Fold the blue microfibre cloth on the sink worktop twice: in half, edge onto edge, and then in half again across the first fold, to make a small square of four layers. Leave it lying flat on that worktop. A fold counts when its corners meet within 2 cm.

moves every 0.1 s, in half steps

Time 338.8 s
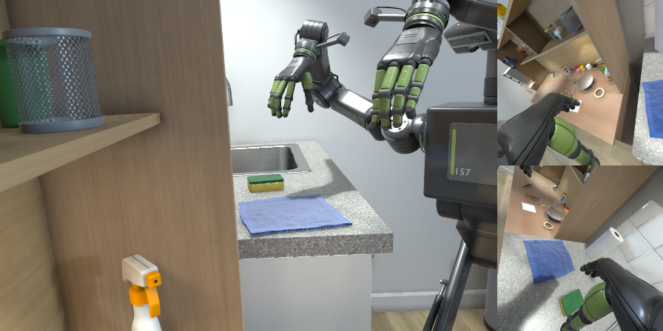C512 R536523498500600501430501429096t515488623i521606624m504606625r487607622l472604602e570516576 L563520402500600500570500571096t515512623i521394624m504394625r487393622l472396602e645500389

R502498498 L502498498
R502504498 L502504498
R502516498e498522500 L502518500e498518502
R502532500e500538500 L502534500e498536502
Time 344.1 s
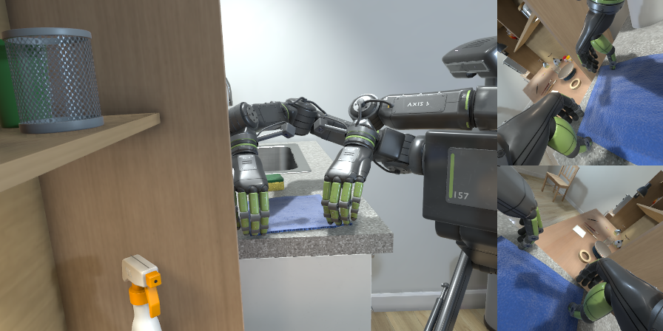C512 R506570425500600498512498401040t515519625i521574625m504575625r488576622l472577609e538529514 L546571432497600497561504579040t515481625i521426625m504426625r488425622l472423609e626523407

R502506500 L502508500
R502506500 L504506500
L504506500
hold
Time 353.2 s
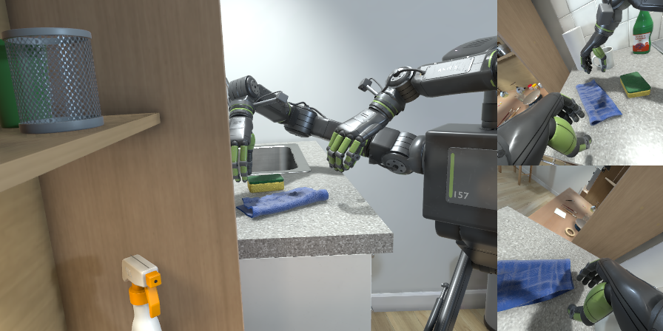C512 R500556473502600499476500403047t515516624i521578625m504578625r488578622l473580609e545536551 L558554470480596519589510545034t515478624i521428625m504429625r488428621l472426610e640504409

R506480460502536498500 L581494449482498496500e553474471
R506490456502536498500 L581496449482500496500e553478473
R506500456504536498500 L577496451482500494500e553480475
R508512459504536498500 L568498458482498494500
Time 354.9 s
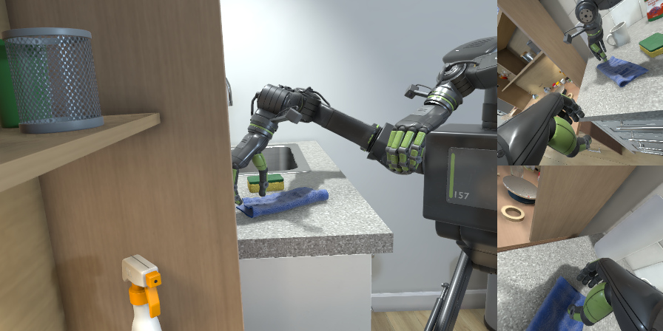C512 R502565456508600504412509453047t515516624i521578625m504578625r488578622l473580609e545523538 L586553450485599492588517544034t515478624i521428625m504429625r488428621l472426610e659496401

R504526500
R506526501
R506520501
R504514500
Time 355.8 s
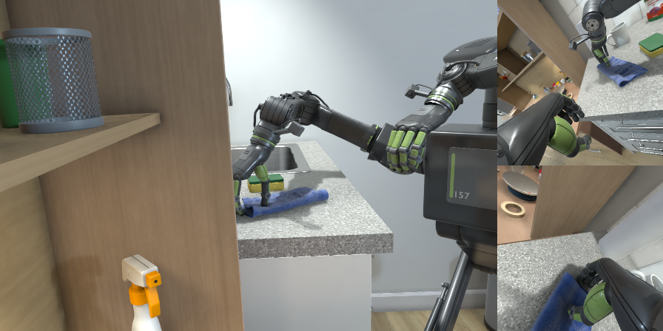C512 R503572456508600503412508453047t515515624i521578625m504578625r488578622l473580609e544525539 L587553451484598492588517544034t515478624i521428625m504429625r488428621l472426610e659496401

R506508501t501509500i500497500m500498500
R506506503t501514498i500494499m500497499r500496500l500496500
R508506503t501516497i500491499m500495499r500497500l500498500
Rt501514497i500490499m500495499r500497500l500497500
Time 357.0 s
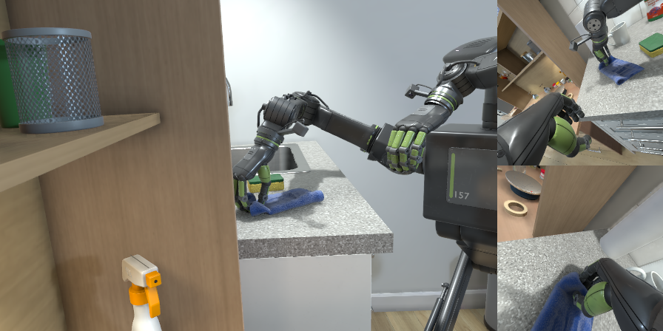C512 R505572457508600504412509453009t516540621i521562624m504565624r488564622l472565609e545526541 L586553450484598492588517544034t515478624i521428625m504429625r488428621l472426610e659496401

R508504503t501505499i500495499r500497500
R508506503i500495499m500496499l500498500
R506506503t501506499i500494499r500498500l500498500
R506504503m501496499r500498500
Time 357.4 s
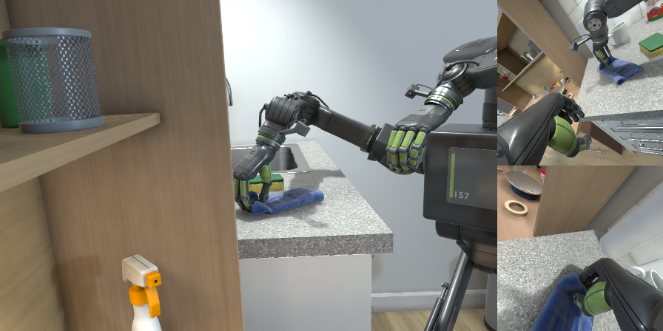C512 R506572458508600504412509453006t516541621i521562624m504563624r488561622l472562609e545526542 L586553450484598492588517544034t515478624i521428625m504429625r488428621l472426610e659496401

R508504503t500506498i499493498l500498500
R508506503t500507498m500496499r500498500
R508506503i499492498l501498500
Rm500496499
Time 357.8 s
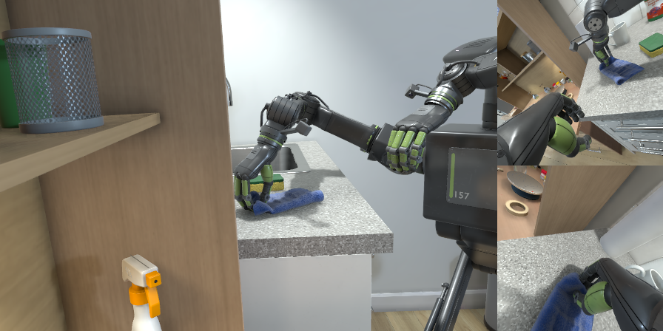C512 R507572458508600504412509453005t516542621i521561625m504562625r488558622l472560609e545526542 L586553450484598492588517544034t515478624i521428625m504429625r488428621l472426610e659496401

R504506502r500499499
Rm501495499l500499500
Rt501508497i500491498r500499500
hold
R502496500500500500500r500499500
R504492500500500502500t501509497i500491497m500495498r500499500l500499500
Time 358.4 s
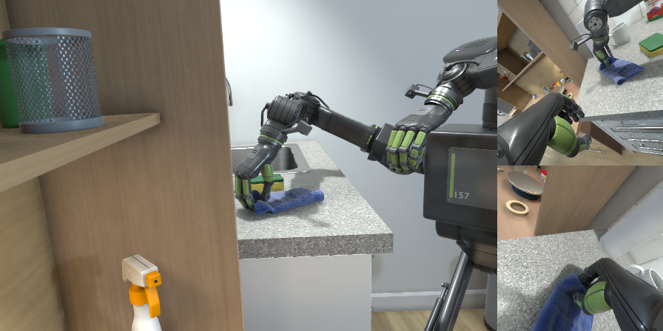C512 R507572458508600504412509453004t516541622i521560625m504561625r488557622l473558609e545526543 L586553451484598492588517544034t515478624i521428625m504429625r488428621l472426610e659496401

R508484503499500506500r500498500
R512472505497500508500
R519462510493498511500
R528460519493498513500t501510496
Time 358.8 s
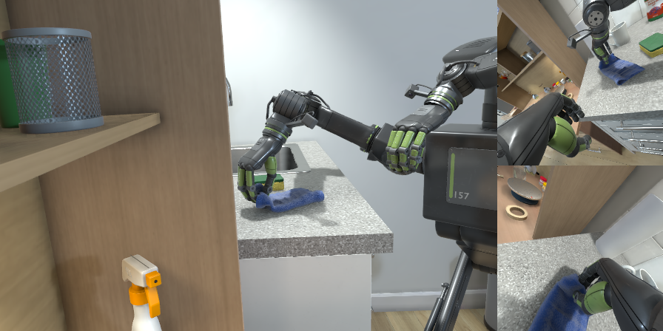C512 R509567460502600501412502452004t516541622i521560625m504560625r488555622l472557609e547526546 L586553450485599492588517544034t515478624i521428625m504429625r488428621l472426610e659496401

R540466524493500513500
R546478526493500513500
R549490529493498513500
R549498531493498513500
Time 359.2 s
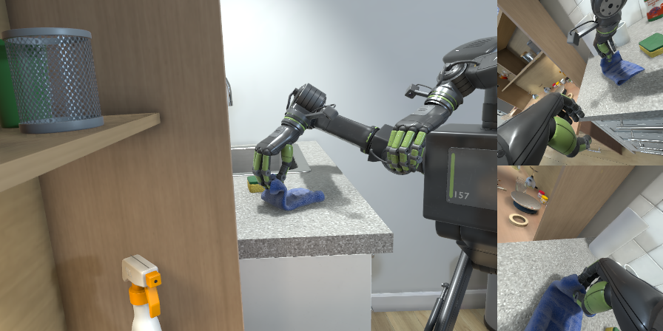C512 R518562466491599495413490452003t516542622i521560625m504560625r488555622l472557609e550532555 L586553451485599492588517544034t515478624i521428625m504429625r488428621l472426610e659496401

R548502527493498513500
R540504522493498513500
R531502515493500513500
R521502510495500510500
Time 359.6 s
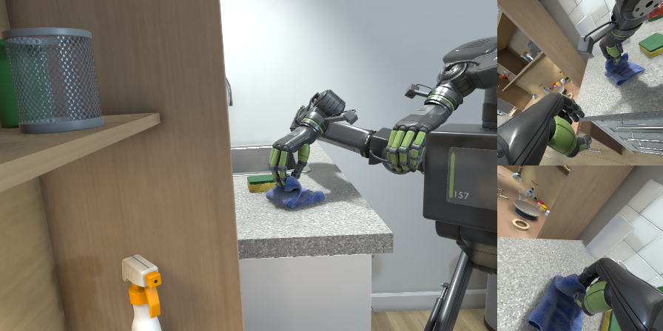C512 R526563471480597489415477452003t516542622i521560625m504560625r488555622l472557609e551542562 L586553451485598492588517544034t515478624i521428625m504429625r488428621l472426610e659496401

R512500505497498506500
hold
hold
hold
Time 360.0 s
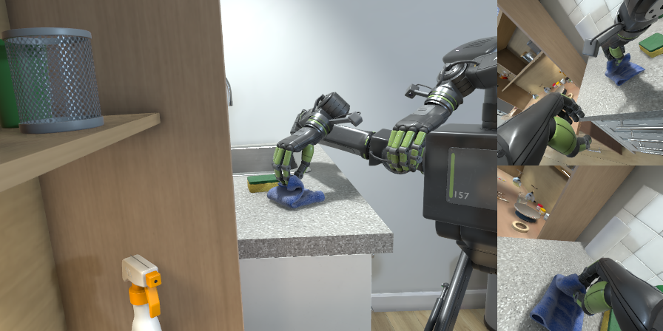C512 R527563472478597487416474452003t516542622i521560625m504560625r488555622l472557609e551544563 L586553451484598492588517544034t515478624i521428625m504429625r488428621l472426610e659496401

hold
R500500496
R500502496
hold
hold
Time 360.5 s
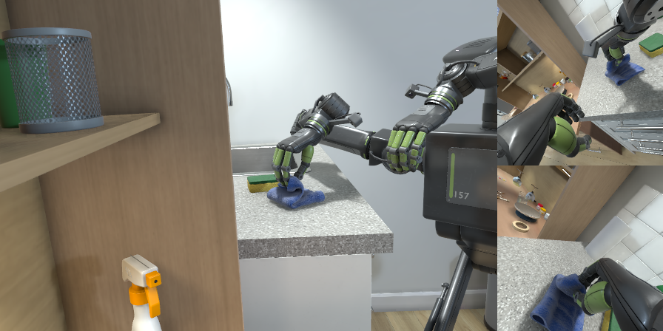C512 R527564471478597487416475452003t516542622i521560625m504560625r488555622l472557609e551544563 L586553451484598492588517544034t515478624i521428625m504429625r488428621l472426610e659496401

hold
R514498503
R524500506
R522502504
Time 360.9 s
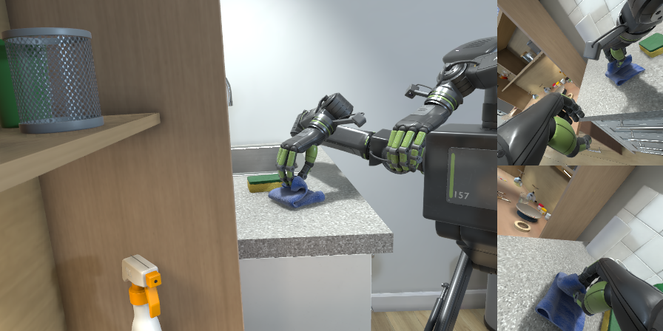C512 R530564473478597487416475452003t516542622i521560625m504560625r488555622l472557609e551545564 L586553451484598492588517544034t515478624i521428625m504429625r488428621l472426610e659496401

R514504501
R508504501502502498500t500502499i499497498m500500499r500504500l499504501
R502502498505502494500t499489502i499506500m500507500r500508500l499511501
R498500496505502490500t499480503i500511501m500511501r500513500l500511500
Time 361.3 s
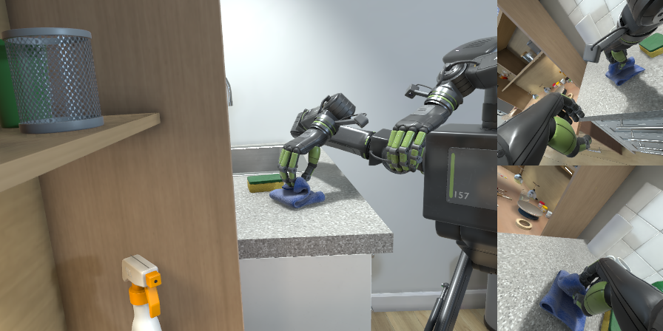C512 R531565473481598489415478452012t516536623i521563625m504564625r488561622l472565610e551544563 L586553451484598492588517544034t515478624i521428625m504429625r488428621l472426610e659496401

R496500496507502489500t499480502i500512501m500510501l500512499
R493500493507502487500t500488501i500507500r500510500l501508499
R487498491507502487500t500496500
R483498488507502489500
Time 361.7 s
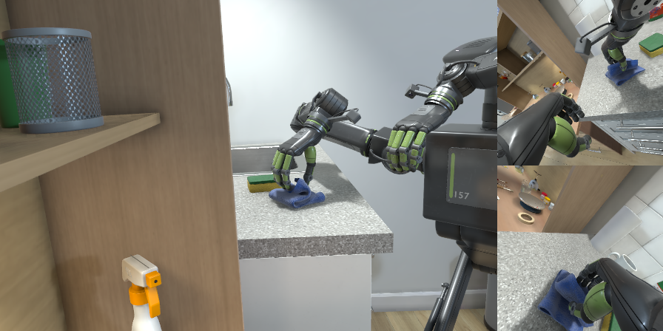C512 R529565472490599495413489453036t515521624i521572625m504572625r488573622l473574609e551538561 L586553451484598492588517544034t515478624i521428625m504429625r488428621l472426610e659496401

R483498488507502491500
R489498493505502492500
R496498496
R504500500
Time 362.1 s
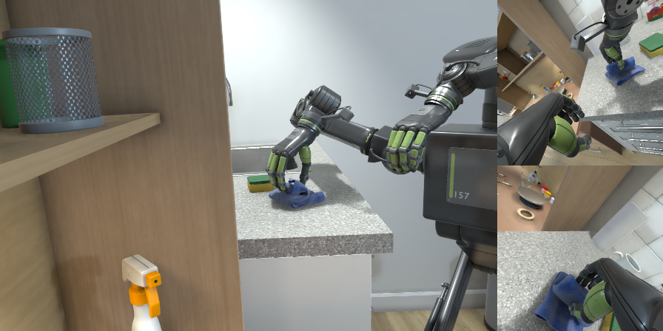C512 R527565471495600498412494453036t515521624i521573625m504572625r488573622l473575609e551534559 L586553450484598492588517544034t515478624i521428625m504429625r488428621l472426610e659496401

R512500503500500500500
R523498510e499518508
R535494515
R542496518
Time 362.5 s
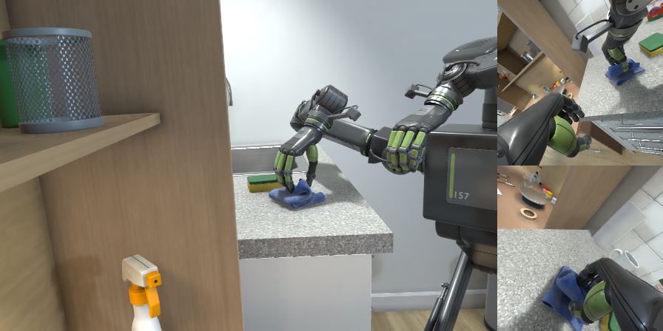C512 R533565474495600497412494453036t515521624i521573625m504572625r488573622l473575609e551537560 L586553451485599492588517544034t515478624i521428625m504429625r488428621l472426610e659496401

R549496517
R549500513
R545504508
R530510503
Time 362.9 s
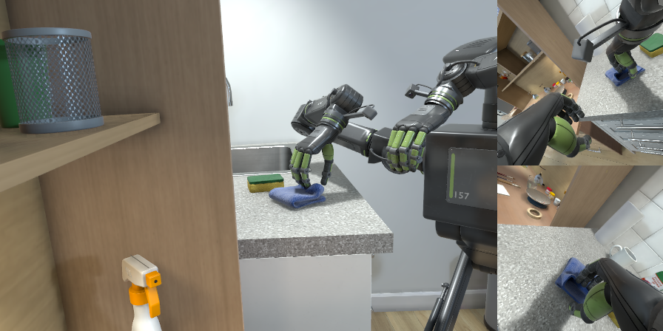C512 R542565476494600497412494453036t515521624i521573625m504572625r488573622l473575609e552538562 L587553451484598492588517544034t515478624i521428625m504429625r488428621l472426610e659496401

R516514500500500498500
R506514499
R500510498
R500506498
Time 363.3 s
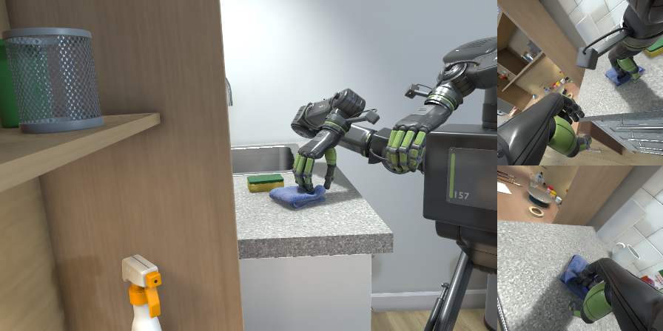C512 R544568477495600497412495453036t515521624i521572625m504572625r488573622l473575609e552539562 L586553451484598492588517544034t515478624i521428625m504429625r488428621l472426610e659496401

hold
hold
hold
R500486498
R500468502500498500500
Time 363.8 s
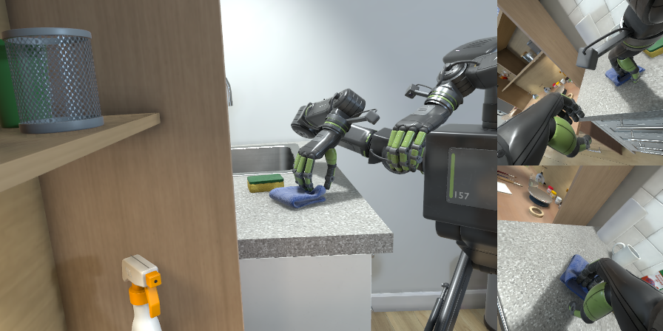C512 R544568477495600497412495453036t515521624i521572625m504572625r488573622l473575609e552539562 L586553451484598492588517544034t515478624i521428625m504429625r488428621l472426610e659496401

R497450510500496500500
R494436520t500495500i500506500m500506500r500505500l500506500
R490426537502498498500t500488500i500512500m500512500r500512500l500510500
R487424555502496498500
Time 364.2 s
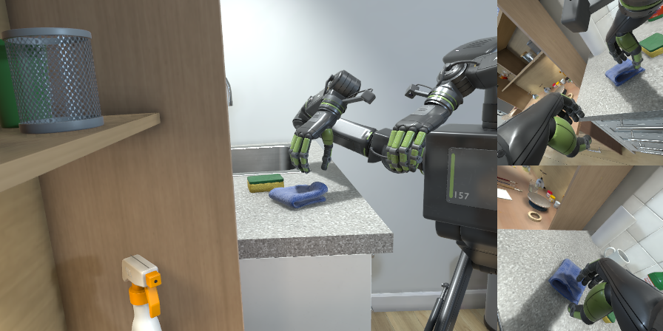C512 R543555482496600498413495451048t515516624i521579625m504579626r488579622l472581609e554538564 L587553451484598492588517544034t515478624i521428625m504429625r488428621l472426610e659496401

R483432569
R483442573500498500500t500498500l500502500
R484454567502496500500l500502500
R487468555l500502500
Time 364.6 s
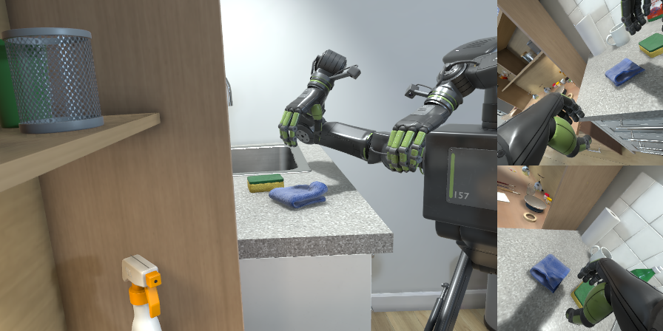C512 R539542498497600497414496449060t515509624i521584625m504584625r488585622l472586609e554545568 L586553451484598492588517544034t515478624i521428625m504429625r488428621l472426610e659496401

R490480539502498500500
R494486524
R497492510
hold
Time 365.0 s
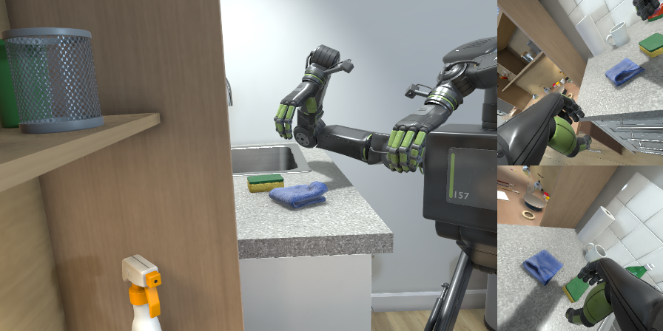C512 R538539504497600498415496448060t515509624i521584625m504584625r488585622l472587609e554548568 L587553451484598492588517544034t515478624i521428625m504429625r488428621l472426610e659496401

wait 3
R500498496
hold
R500498496
hold
hold
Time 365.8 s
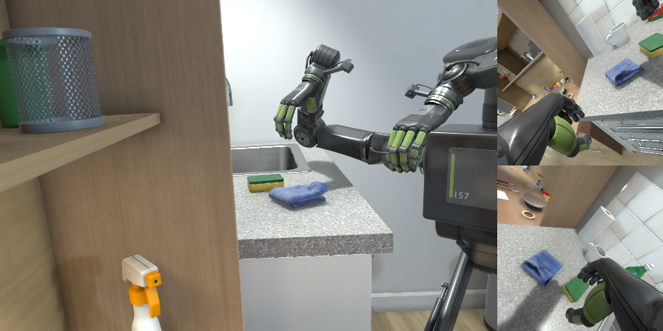C512 R537539504497600498415496448060t515509624i521584625m504584625r488585622l472587609e554547568 L587553451484598492588517544034t515478624i521428625m504429625r488428621l472426610e659496401

R504504482500502500500
R508510463500504500500
R514518441500506500500e499470490
R517528423500508500500e498458484
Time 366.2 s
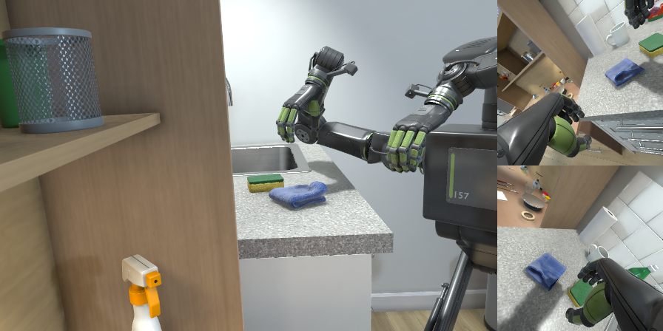C512 R539541497497600498413496450060t515509624i521584625m504584625r488585622l472587609e555543567 L587553451484598492588517544034t515478624i521428625m504429625r488428621l472426610e659496401

R520536414500508500500
R522542414500508500500
R526554422500508500500
R526560434498508500500
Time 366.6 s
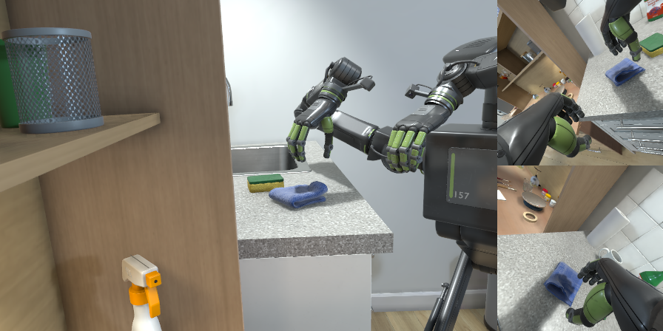C512 R544551479496600500410497456060t515509624i521584625m504584625r488585622l472587609e555529561 L587553451484598492588517544034t515478624i521428625m504429625r488428621l472426610e659496401

R522552458498508500500
R516540479
R515530495498502500500
R518528504
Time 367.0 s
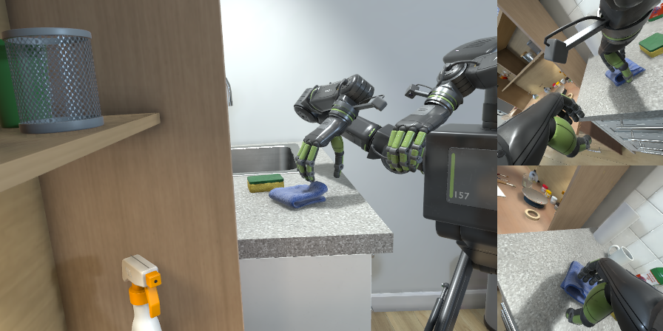C512 R547561473496600499409496460060t515509624i521584625m504584625r488585622l472587609e554526558 L586553451485598492588517544034t515478624i521428625m504429625r488428621l472426610e659496401

R518526506
R513524507
R509520507
R505516507
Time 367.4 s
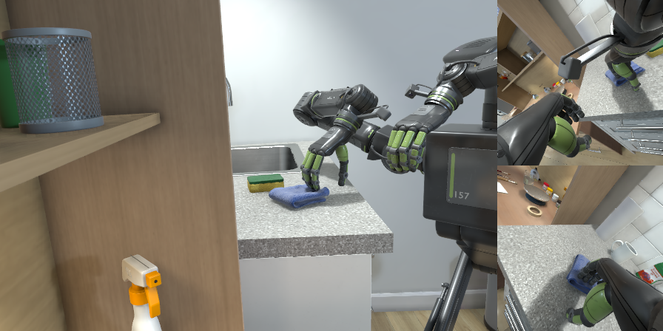C512 R550567475496600498409496460060t515509624i521584625m504584625r488585622l472587609e554529559 L587553451484598492588517544034t515478624i521428625m504429625r488428621l472426610e659496401

R503510506
R502506504
R500502500
hold
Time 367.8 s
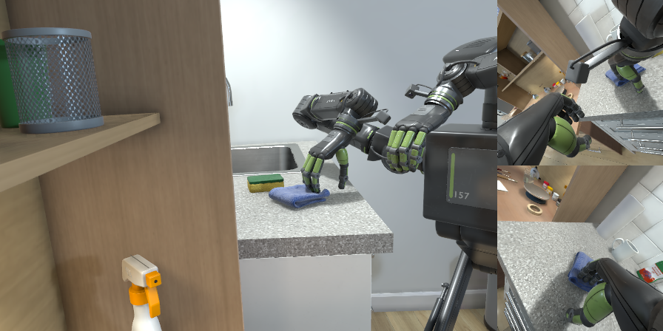C512 R550569476496600498409496460060t515509624i521584625m504584625r488585622l472587609e553531560 L587553451484598492588517544034t515478624i521428625m504429625r488428621l472426610e659496401

hold
R500486500500498498500
R500470502e500504502
R497454506500496500500
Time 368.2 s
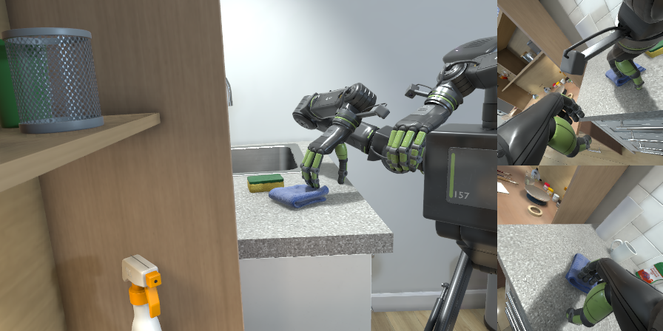C512 R550565477497600498409497459060t515509624i521584625m504584625r488585622l472587609e553531560 L586553451484598492588517544034t515478624i521428625m504429625r488428621l472426610e659496401

R495440514500494502500
R487430529
R482426544502496500500
R477432556502494500500
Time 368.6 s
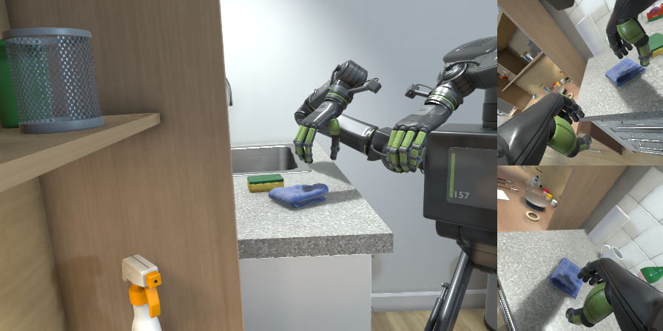C512 R547549484497600498411496455060t515509624i521584625m504584625r488585622l472587609e555533564 L587553451484598492588517544034t515478624i521428625m504429625r488428621l472426610e659496401

R474444562500494500500
R476456558500496500500
R479468548502496500500
R487478535
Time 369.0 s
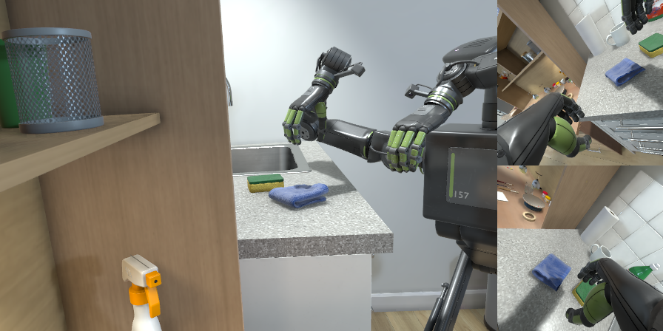C512 R542542496497600498413496452060t515509624i521584625m504584625r488585622l472587609e555542567 L586553451484598492588517544034t515478624i521428625m504429625r488428621l472426610e659496401

R492488521502498500500
R495494508
hold
hold
hold
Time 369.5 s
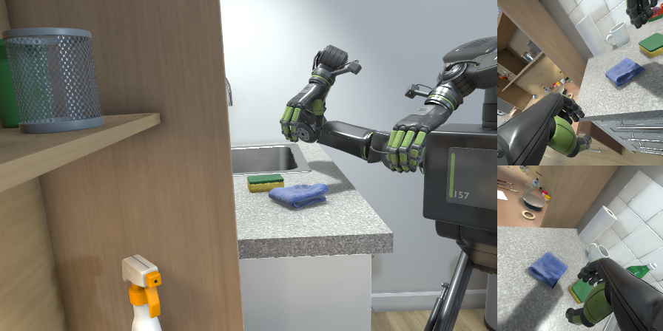C512 R541540499497600498413497451060t515509624i521584625m504584625r488585622l472587609e555543568 L587553451484598492588517544034t515478624i521428625m504429625r488428621l472426610e659496401

R506502482
R513508467
R521516450
R524524436500502500500e499464486
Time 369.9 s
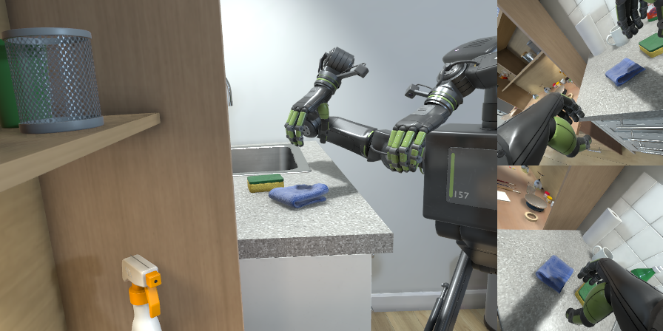C512 R543542493497600499413497451060t515509624i521584625m504584625r488585622l472587609e556539567 L587553451484598492588517544034t515478624i521428625m504429625r488428621l472426610e659496401

R527532428e498458478
R529538428498502500500
R528550436
R523556448498502500500
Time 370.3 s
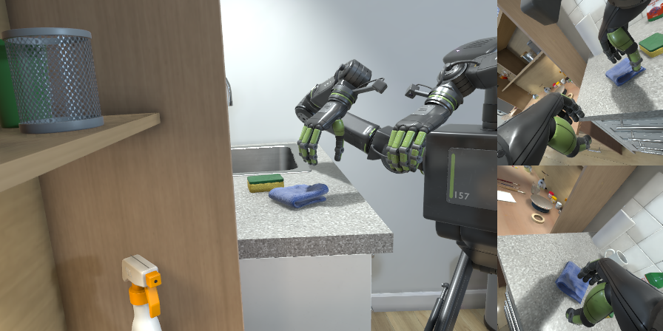C512 R550553477497600499412497453060t515509624i521584625m504584625r488585622l472587609e556528561 L587553451484598492588517544034t515478624i521428625m504429625r488428621l472426610e659496401

R515548465
R512536483
R509530495
R510532499
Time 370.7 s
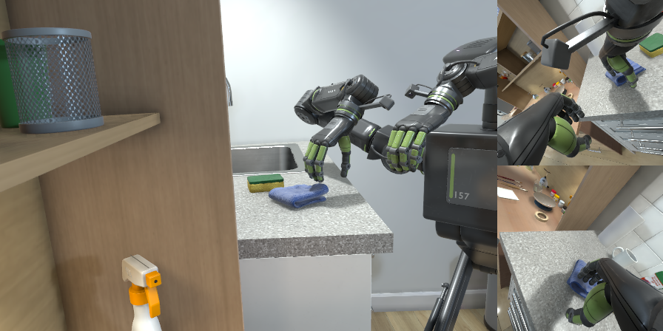C512 R552562473497600498412496453060t515509624i521584625m504584625r488585622l472587609e555527559 L586553451484598492588517544034t515478624i521428625m504429625r488428621l472426610e659496401

R510532501
R508530499
R506526499
R504520498
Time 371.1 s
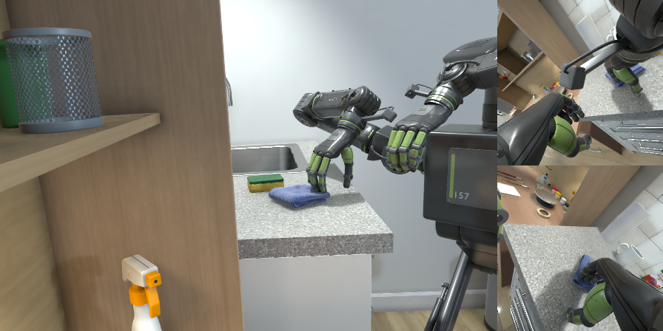C512 R553569474497600498412496453060t515509624i521584625m504584625r488585622l472587609e554529559 L587553451484598492588517544034t515478624i521428625m504429625r488428621l472426610e659496401

R502510498
R500502498
R500500498
hold
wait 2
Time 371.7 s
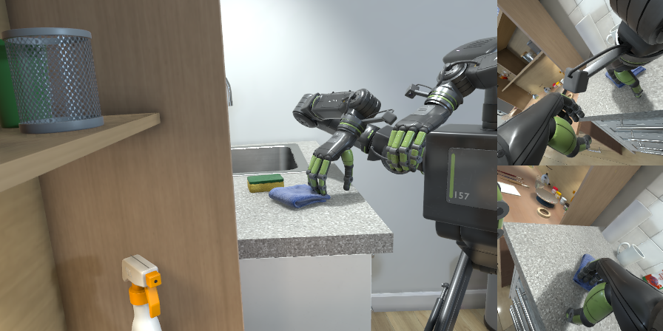C512 R553569474497600498412496453060t515509624i521584625m504584625r488585622l472587609e553530559 L587553451484598492588517544034t515478624i521428625m504429625r488428621l472426610e659496401

R502488500
R500474502
R497456506
R493442513500498500500e503508510
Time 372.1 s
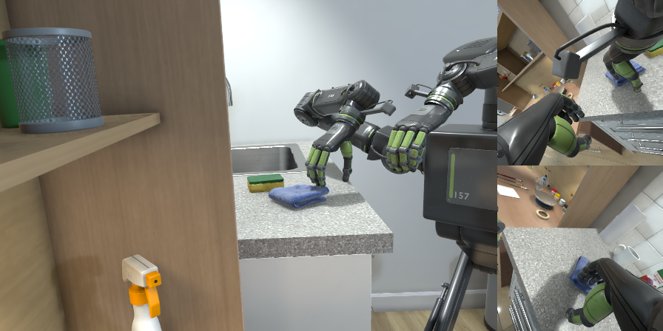C512 R553564475497600498412496453060t515509624i521584625m504584625r488585622l472587609e554529560 L586553451484598492588517544034t515478624i521428625m504429625r488428621l472426610e659496401

R481430532
R471426549
R466432563502498500500
R461440571
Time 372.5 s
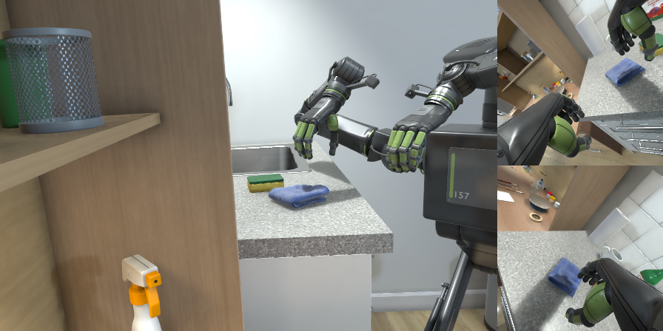C512 R546548487497600498413497451060t515509624i521584625m504584625r488585622l472587609e555536565 L586553451484598492588517544034t515478624i521428625m504429625r488428621l472426610e659496401

R463454567
R469468555
R478480538502498502500
R488488523
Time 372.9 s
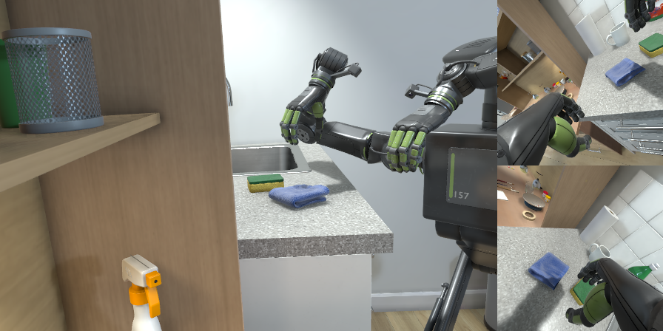C512 R540541498497600498413496450060t515509624i521584625m504584625r488585622l472587609e555544567 L587553451484598492588517544034t515478624i521428625m504429625r488428621l472426610e659496401

R495494510
hold
R500498498
hold
R498498496
R493502485500502498500
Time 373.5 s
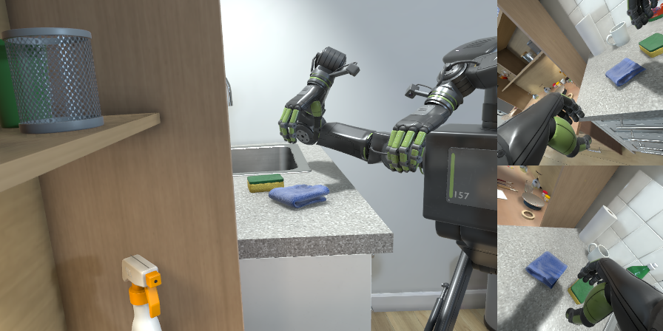C512 R540541499497600499413496450060t515509624i521584625m504584625r488585622l472587609e555545568 L587553451484598492588517544034t515478624i521428625m504429625r488428621l472426610e659496401

R487508471
R478516454502502496500
R473524443502504496500
R470534437502504496500
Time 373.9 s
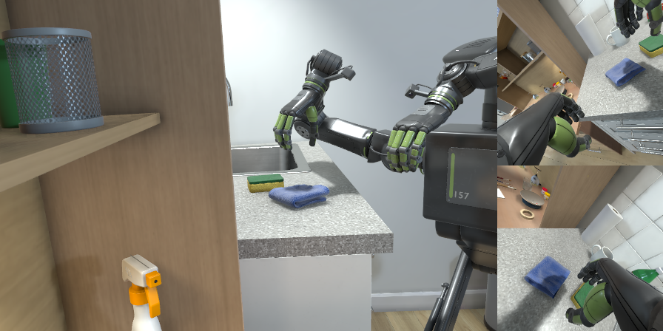C512 R536544492499600500412499452060t515509624i521584625m504584625r488585622l472587609e555539566 L587553451484598492588517544034t515478624i521428625m504429625r488428621l472426610e659496401

R468542439502502496500e488478477
R471552447502502496500e484492478
R474560457500504496500
R484552474500504496500
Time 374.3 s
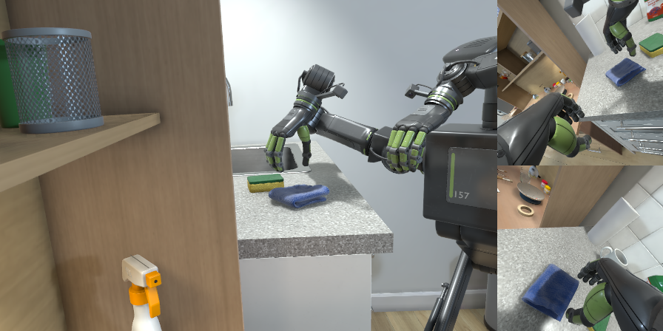C512 R529554480503600502411503454060t515509624i521584625m504584625r488585622l472587609e552535561 L586553451484598492588517544034t515478624i521428625m504429625r488428621l472426610e659496401

R493538487
R496534496500500500500
R498534498
R500530498
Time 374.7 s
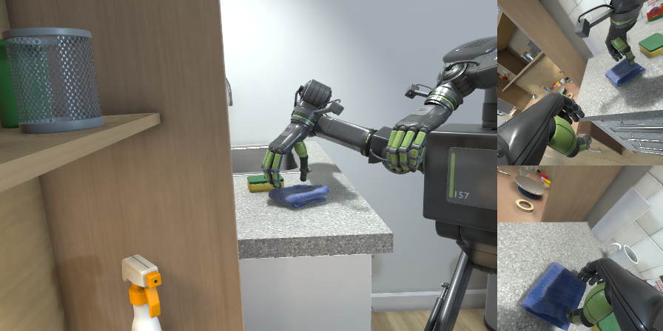C512 R527565478504600502411505455060t515509624i521584625m504584625r488585622l472587609e551538561 L586553451484598492588517544034t515478624i521428625m504429625r488428621l472426610e659496401

R500522498
R500514498
R500508498
hold
